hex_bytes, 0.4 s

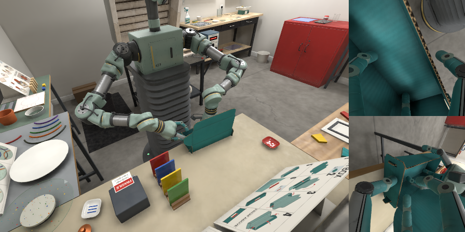R 14 620 608, 74 63 22, 65 -76 -2, 41, tips 0 -30 147, 24 14 147, -24 14 147. L 150 674 665, 1 100 -4, -46 4 89, 122, tips 0 68 146, 58 -36 146, -60 -38 145. Base. Camera 1549, -4 63 78, 100 7 0

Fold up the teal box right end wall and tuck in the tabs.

6C176050D84978273EBE08007C88068008008008008008007F77FB8048008008003E080080080080780F80480B822806804807806
